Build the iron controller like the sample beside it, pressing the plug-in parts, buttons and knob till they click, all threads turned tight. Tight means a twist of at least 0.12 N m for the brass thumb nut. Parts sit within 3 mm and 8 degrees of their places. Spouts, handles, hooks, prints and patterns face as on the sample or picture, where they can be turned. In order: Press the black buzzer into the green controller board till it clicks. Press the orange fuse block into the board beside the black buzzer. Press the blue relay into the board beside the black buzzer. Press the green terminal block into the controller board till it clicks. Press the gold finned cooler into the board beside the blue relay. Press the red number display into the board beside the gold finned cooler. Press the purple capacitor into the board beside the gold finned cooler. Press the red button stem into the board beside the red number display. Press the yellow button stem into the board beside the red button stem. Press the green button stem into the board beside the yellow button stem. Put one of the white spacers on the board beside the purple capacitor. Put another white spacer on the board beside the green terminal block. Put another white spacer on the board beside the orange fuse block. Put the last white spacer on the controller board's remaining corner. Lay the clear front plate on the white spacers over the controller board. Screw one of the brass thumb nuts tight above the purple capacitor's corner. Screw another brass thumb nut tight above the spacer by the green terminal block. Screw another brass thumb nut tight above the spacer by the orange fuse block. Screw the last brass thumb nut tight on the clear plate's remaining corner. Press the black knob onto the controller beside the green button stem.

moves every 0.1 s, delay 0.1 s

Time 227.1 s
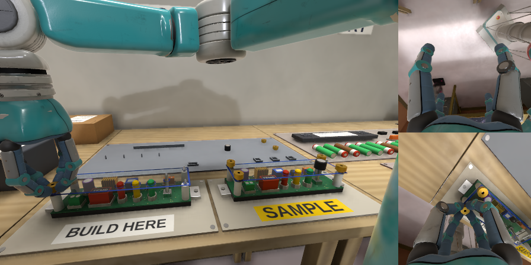C517 R444537301500600500600500504010t500489622i512500622m500513622r489500622e509478334 L389477194500600499569501572126t500573623i573500623m500427623r427500623e397449127 E454517

hold
R500499500500524500500
R500499500500548501500e500499500
R500499501500557501500
R500499501500558500500
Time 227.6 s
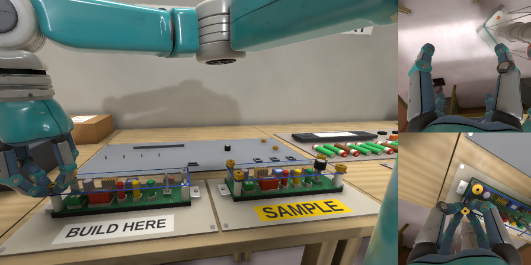C517 R444537301500600500595500469010t500489622i512500622m500513622r489500622e509478334 L389477194500600499569501572126t500573623i573500623m500427623r427500623e397449127 E454517

R501499501499559500500
R501499501499558500500e501500501
R501499501500558500500i479499487m500477485r521499487
R501499501500558500500i479499487r521499487
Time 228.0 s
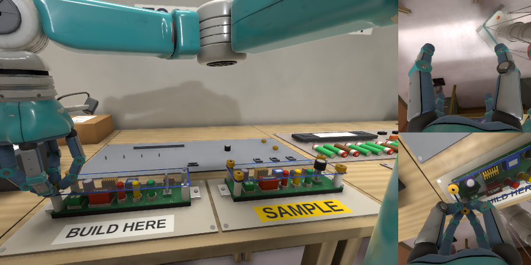C517 R444537302500600500537500407010t500489622i512500622m500513623r489500622e509479334 L389477194500600499569501572126t500573623i573500623m500427623r427500623e397449127 E454517

R501499501500558500500i479499487r521499487
R501499501500558500500i479499487r521499487
R501499500500559500500i479499487r521499487
R501499500500559500500i479499487r521499487e501502500
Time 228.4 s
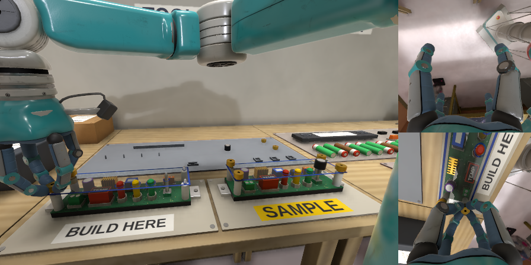C517 R445537302500600500453500412010t500490622i512500622m500513623r489500622e510480334 L389477194500600499569501572126t500573623i573500623m500427623r427500623e397449127 E454517

R501499500500558500500i479499487r521499487
R501499500500558500500i479499487r521499487
R501499500500558500500i479499487r521499487e502503501
R501499500499558501500i479499487r521499487
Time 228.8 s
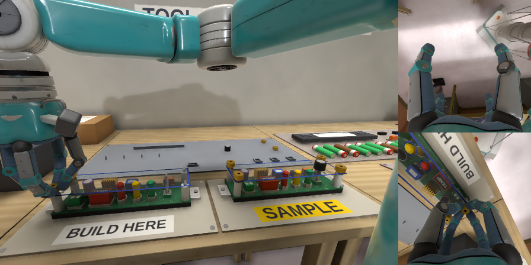C517 R445537302500600500402500480010t500489622i512500622m500513622r489500622e510482334 L389477194500600499569501572126t500573623i573500623m500427623r427500623e397449127 E454517

R501499500499558501500i479499487r521499487
R501499500500558500500i479499487r521499487e500501500
R501499500500559500500i479499487r520499487
R501499500500559500500i479499487r520499487
